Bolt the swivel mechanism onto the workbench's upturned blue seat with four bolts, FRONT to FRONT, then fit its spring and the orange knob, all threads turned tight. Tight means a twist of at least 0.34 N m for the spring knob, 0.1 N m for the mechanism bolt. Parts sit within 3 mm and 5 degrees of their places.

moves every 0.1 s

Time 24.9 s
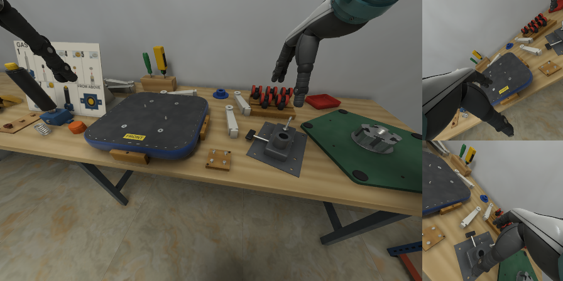C544 R543529321500600500501500600096t515488623i521606624m504606625e608507273 L448517289500600500499500400096t515512623i521394624m504394625e383502251

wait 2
R500501500 L500501500
Re501497499 Le499497498
Re501495497 Le498495497
R500500500e501493497 L500500500e497494496
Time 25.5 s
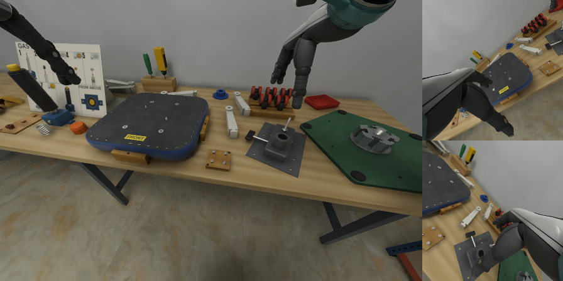C544 R543531322500600500501500600096t515488623i521606624m504606625e608507273 L448519290500600500499500400096t515512623i521394624m504394625e383503251

Re501494497 Le497493495
Re502492496 Le497492494
Re502491495 L500501500e497491494
R500501500e502490495 Le496490494
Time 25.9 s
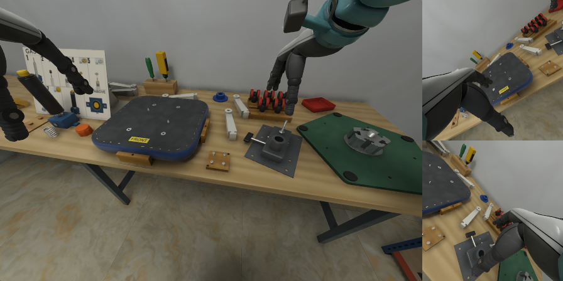C544 R543537325500600500501500600096t515488623i521606624m504606625e609510275 L448525294500600500499500400096t515512623i521394624m504394625e382505252

Re502488494 Le496488493
Re502488494 Le496487493
Re501487494 Le496487493
Re501487494 Le497486493
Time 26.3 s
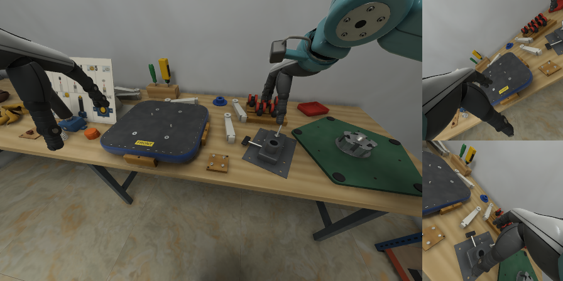C544 R544547330500600500501500600096t515488623i521606624m504606625e610514277 L448535299500600500499500400096t515512623i521394624m504394625e380510254

Re501487494 Le497486493
Re500487495 Le497486493
R500500500e500487495 Le498486493
Re500489496 Le498488495
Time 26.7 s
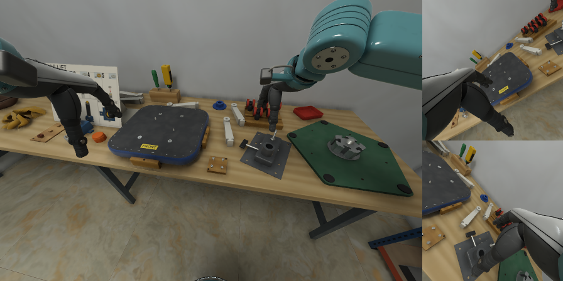C544 R544556335500600500501500600096t515488623i521606624m504606625e610517279 L448543303500600500499500400096t515512623i521394624m504394625e379512256

Re500489496 L500500500e498488496
Re499486495 Le498485495
Re499485495 Le499484494
R500500499e499488496 Le499486495
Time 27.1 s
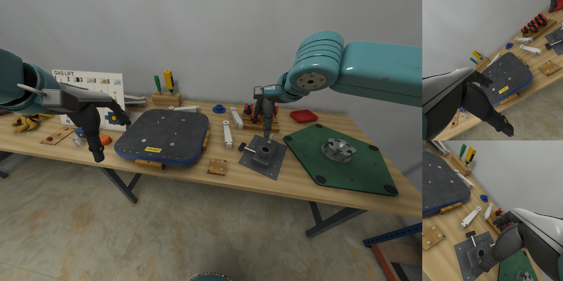C544 R544565339500600500501500600096t515488623i521606624m504606625e609521282 L448552307500600500499500400096t515512623i521394624m504394625e379515258

R500500500e499489496 Le499488496
Re499490497 L500499500e499489497
Re499492497 Le500491498
R500499500e499494498 L500499500e500493498
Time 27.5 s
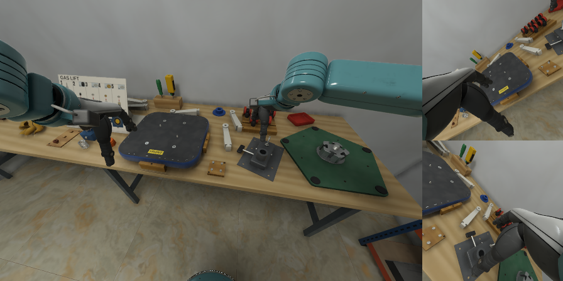C544 R544572342500600500501500600096t515488623i521606624m504606625e609524284 L448560310500600500499500400096t515512623i521394624m504394625e379518260

Re500495498 Le500495499
hold
hold
R500500499
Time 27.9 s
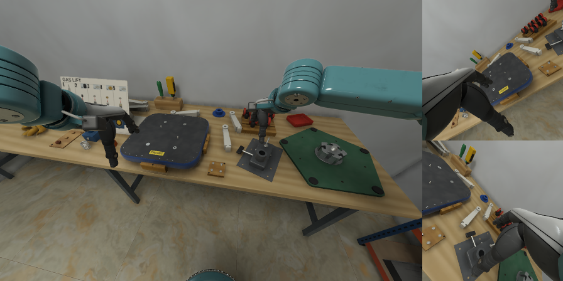C544 R544575343500600500501500600096t515488623i521606624m504606625e609526285 L448563312500600500499500400096t515512623i521394624m504394625e379520261

hold
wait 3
Ri501500500
Ri502500500m501500500
Rm502500500
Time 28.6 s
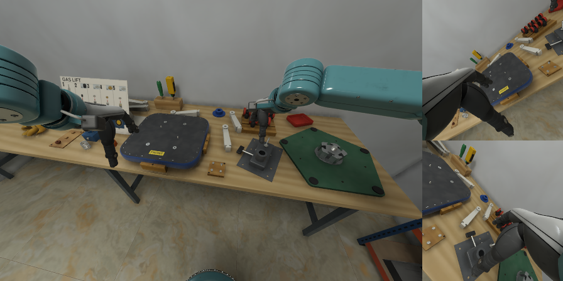C544 R544575343500600500501500600096t515488623i522605624m504606625e609526284 L448563312500600500499500400096t515512623i521394624m504394625e379520261

Rm502500500
Ri501500500
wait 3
B501502500
B503507499
L499500500 B506515498
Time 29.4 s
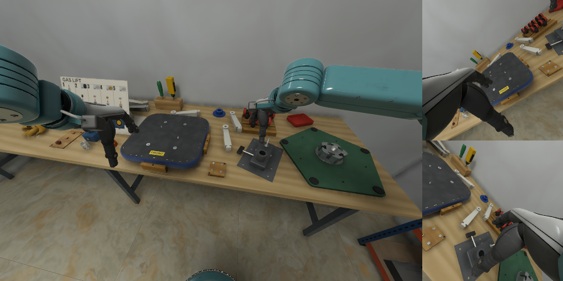C544 R544575343500600500501500600096t515488623i524605624m506606625e609526284 L448563312500600500499500400096t515512623i521394624m504394625e378520261

B509525497
B513533496
B516540495
B519547494
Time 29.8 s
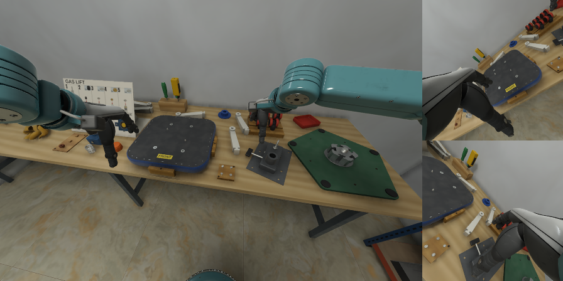C544 R544575343500600500501500600096t515488623i524605624m506606625e609526284 L448563312500600500499500400096t515512623i521394624m504394625e378520261

B521552493
B522557493
B524560493
B525562492
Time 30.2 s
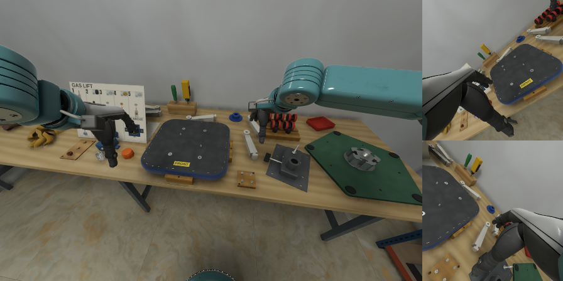C544 R544575343500600500501500600096t515488623i524605624m506606625e609526284 L448563312500600500499500400096t515512623i521394624m504394625e379520261

B525563492
B525563492
B525562492
B524559492
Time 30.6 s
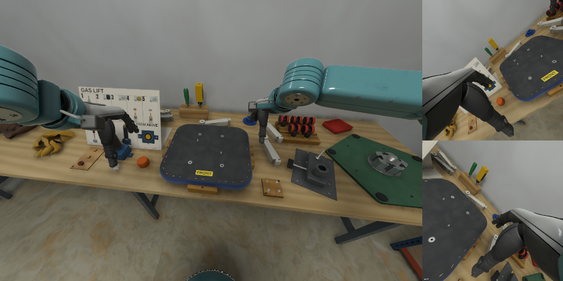C544 R544575343500600500501500600096t515488623i524605624m506606625e609526284 L448563312500600500499500400096t515512623i521394624m504394625e379520261

B522555493
B520550494
B517545495
B515538495
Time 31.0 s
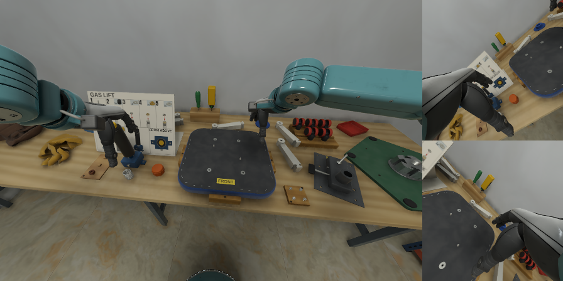C544 R544575343500600500501500600096t515488623i524605624m506606625e609526284 L448563312500600500499500400096t515512623i521394624m504394625e379520261

B512530496
B509522497
B505514498
hold
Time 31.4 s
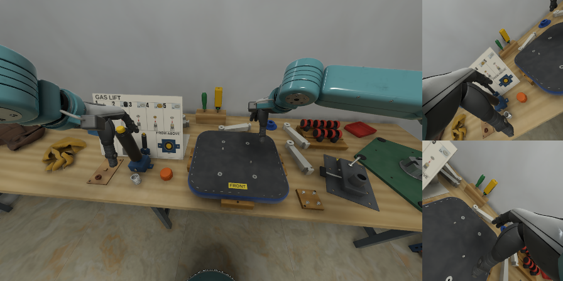C544 R544575343500600500501500600096t515488623i524605624m506606625e609526284 L448563312500600500499500400096t515512623i521394624m504394625e379520261

hold
hold
hold
hold
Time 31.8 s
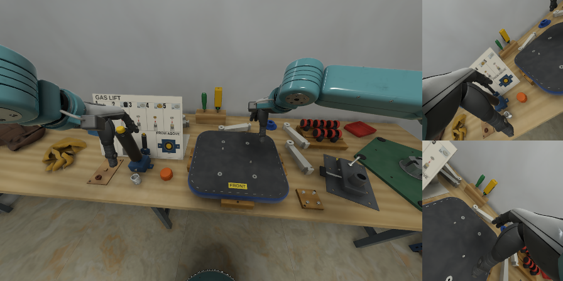C544 R544575343500600500501500600096t515488623i524605624m506606625e609526284 L448563312500600500499500400096t515512623i521394624m504394625e378520261

hold
hold
R514504498500507500500t500502501i500494501m500497500
R528508497500514500500t500504501i500493501m500495500
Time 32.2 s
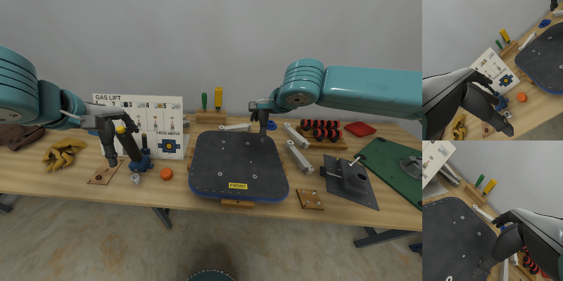C544 R544575343500600500502500600096t515488623i524605624m506606625e610526284 L448563312500600500499500400096t515512623i521394624m504394625e379520261

R536511496500518500500t500505501m500495500
R538511496500519500500t500506501i500498500m500495500
R538512496500520500500t500504501i500498500m500499500
R537512496500520500500t500512503i500494501m500495501e513503488
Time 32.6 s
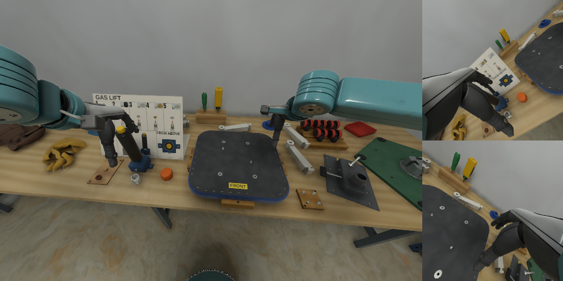C544 R559579341500600500527500596091t515493624i524598625m506600625e616529279 L448563312500600500499500400096t515512623i521394624m504394625e379520261

R536511496500519499500t500502500i500501500m500498500
R535510496500518499500t500505501i500497501m500495500
R534510496500517500500t500493498i500503499m500500499
R535510496500518500500t500498500i500499500m500499500
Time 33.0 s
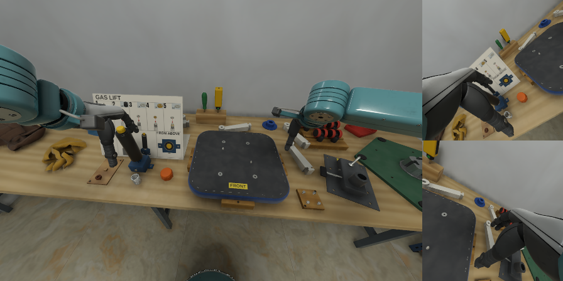C544 R574584340500600500553500585081t515500626i524595626m506596625e621531274 L448562312500600500499500400096t515512623i521394624m504394625e379520261

R536511496500519500500t500496499i500503499m500502500
R537512496500519500500t500499499e507503491
R537511496500519500500
R537510496500519499500
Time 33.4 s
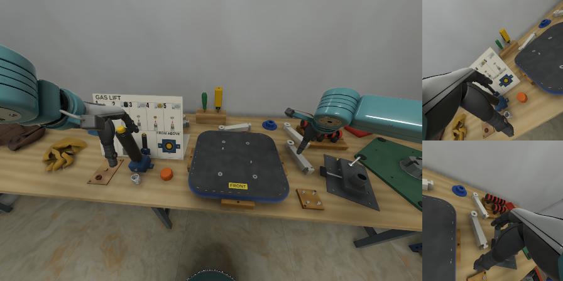C544 R591589338499600501576500565087t515496625i524598625m506598625e625533270 L448563312500600500499500400096t515512623i521394624m504394625e379520261

R538512496499519499500
R538512496499519500500
R537511496500519500500
R537511496500519500500
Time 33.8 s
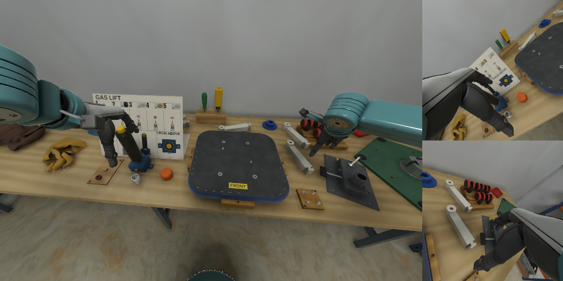C544 R607594336500600500591500541087t515496624i524598625m506598625e627536266 L448563312500600500499500400096t515512623i521394624m504394625e379520261

R537511496500519499500
R537511496500519499500e502502497
R535510496500518500500e501500498
R533510497500517500500
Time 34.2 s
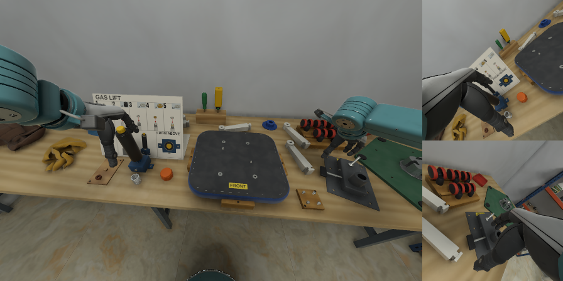C544 R621598334500600500598500518088t515496624i524598625m506598625e628537265 L448563312500600500499500400096t515512623i521394624m504394625e379520261

R534511496500518500500
R536512496500519499500
R537513496500519499500
R536514496500519499500
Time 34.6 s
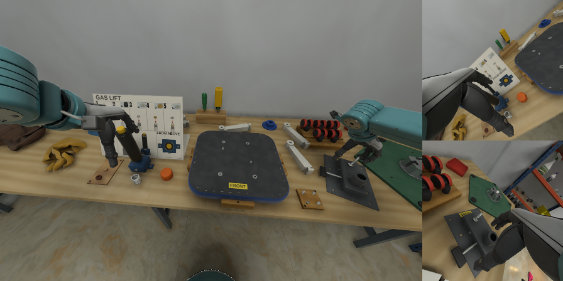C544 R638604333500600500599500488088t515496624i524598625m506598625e627540266 L448563312500600500499500400096t515512623i521394624m504394625e379520261

R535516496501519500500
R533518497501519500500
R528520497500517500500
R521520498500515499500
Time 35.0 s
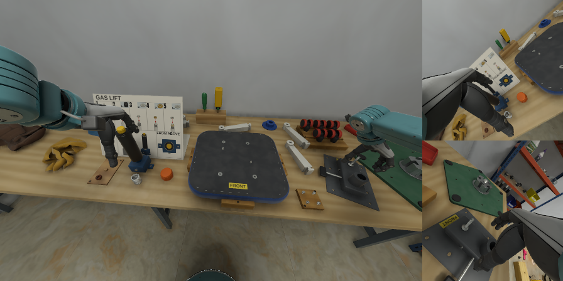C544 R651611331499600500592501462088t515496624i524598625m506598625e624544270 L448563312500600500499500400096t515512623i521394624m504394625e379520261

R511514499500509499500
hold
hold
hold
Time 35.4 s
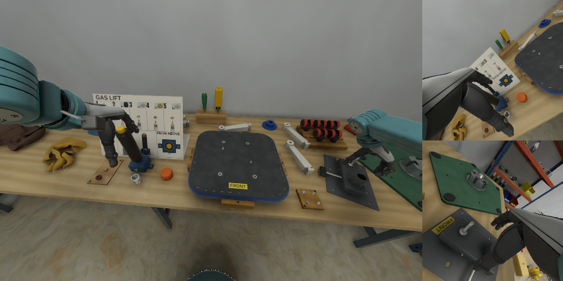C544 R654615331500600500589500454088t515496624i524598625m506598625e622547273 L448563312500600500499500400096t515512623i521394624m504394625e379520261

R500513500
R500526500e494509506
R500530500
R500527501
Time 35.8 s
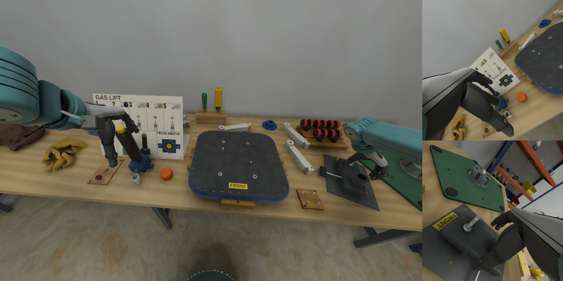C544 R654621331500600500589500455088t515496624i524598625m506598625e620550275 L448563312500600500499500400096t515512623i521394624m504394625e379520261

R500525500
R500521500t500503500i500496500m500497500
R500514500t500505500i500494500m500495500
Rt500505500i500494500
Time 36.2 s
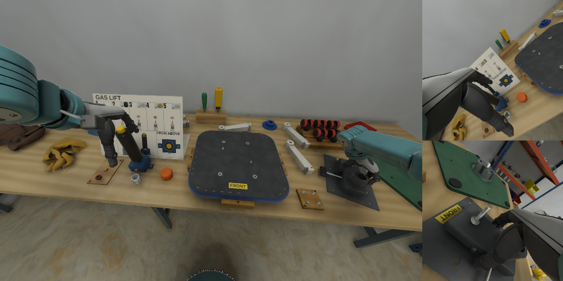C544 R654632331500600500589500455082t515498624i524595625m506595625e617555277 L448563312500600500499500400096t515512623i521394624m504394625e379520261

R500501500t500505500i500494500m500495500
Rt500505500i500494500m500495500
Rt500505500i500499500m500495500
Rt500505500m500495500
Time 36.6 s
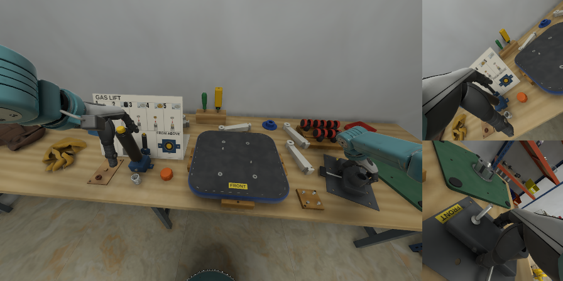C544 R654632331500600500589500455070t515504624i524590625m506590625e616555277 L448563312500600500499500400096t515512623i521394624m504394625e379520261

Rt500501500m501500500
R500500500t500515500i500490500m500493499
Rt501532496i499482499m500484497
Rt503544490i498476498m499477495
hold
Rt503545489i498475497m500477495
Rt503544489
hold
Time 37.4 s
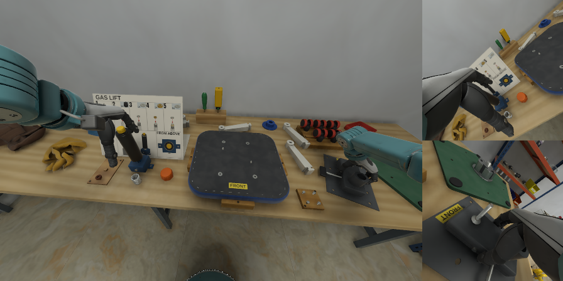C544 R654632331500600500589500455065t515508625i523588625m507588625e617555277 L448563312500600500499500400096t515512623i521394624m504394625e379520261

hold
R500489500500497500500
R500477500500493500500
R499469501500488499500
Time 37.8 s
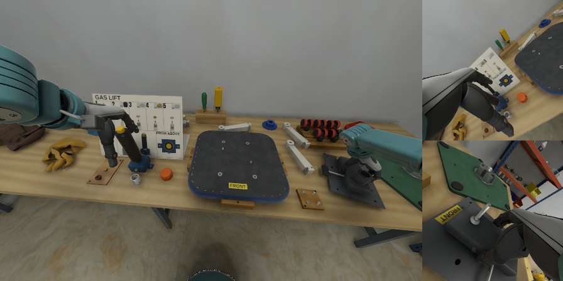C544 R654627331500600500592500461066t515508625i524588625m507588625e619552274 L448563311500600500499500400096t515512623i521394624m504394625e378520260

R497466501500484500500
R494468501500481500500
R492471501500481500500e516482479
R489473501500481500500e513483483
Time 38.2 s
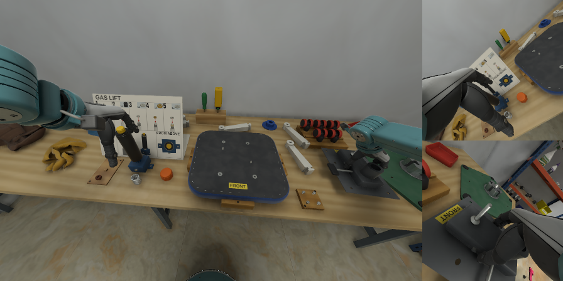C544 R651615331501600500599499487066t515508625i524588625m507588625e627545266 L448563312500600500499500400096t515512623i521394624m504394625e378520261

R487474502500481500500
R483477503500481500500
R481479503500481501500
R479481503500481501500
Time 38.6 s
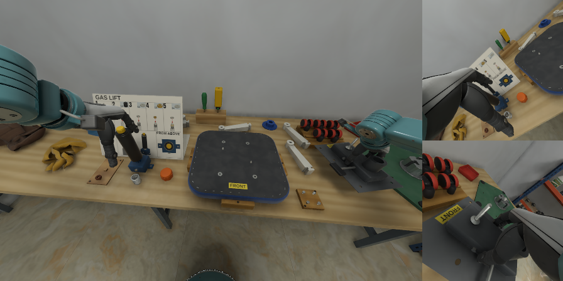C544 R645606332500600500599500514066t515508625i524588625m507588625e631540259 L448563312500600500499500400096t515512623i521394624m504394625e378520261

R477484504500481500500
R475487505500481500500
R474490504500481500500
R474492504500481501500
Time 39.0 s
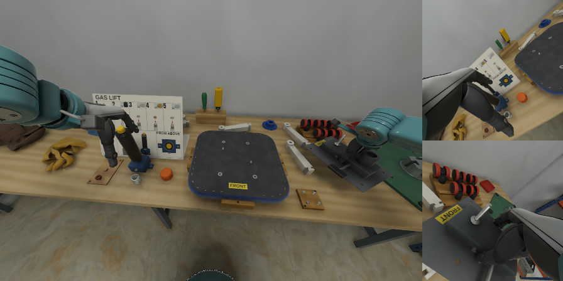C544 R634603334501600500591499541066t515508625i524588625m507588625e633539255 L448563312500600500499500400096t515512623i521394624m504394625e378520261

R474493504500481501500
R474495504500481500500
R473496504500481500500
R473497504500481501500
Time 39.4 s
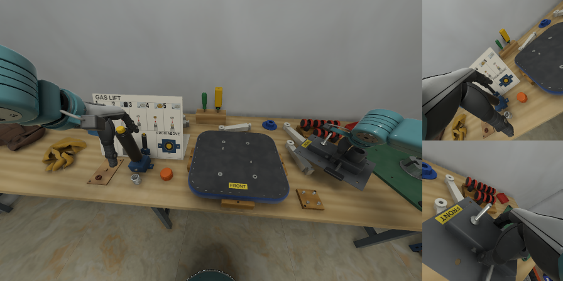C544 R623601336501600500576500565066t515508625i524588625m507588625e633539254 L448563312500600500499500400096t515512623i521394624m504394625e378520261

R473497504500481501500
R473498504500481500500e500497500
R473498504500481500500e499496502
R474497504500481501500t504544489m499477495
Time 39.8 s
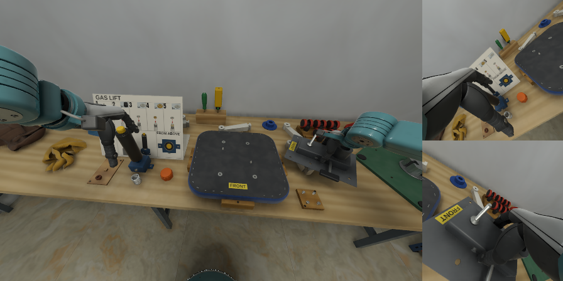C544 R613602338501600500558500581066t515508625i524588625m507588625e633539254 L448563312500600500499500400096t515512623i521394624m504394625e378520261

R474497504500481501500
R473497504501482500500
R473497504501481500500
R473497504500481501500
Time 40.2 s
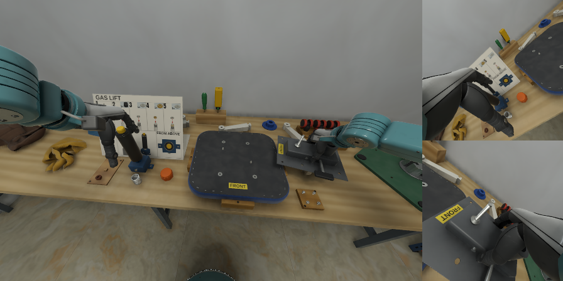C544 R601602340501600500530499595066t516508625i523588625m506588625e633539255 L448563312500600500499500400096t515512623i521394624m504394625e379520261

R474497504500481501500
R473498505500481500500
R475498504500483500500
R484497502500489500500e497496506
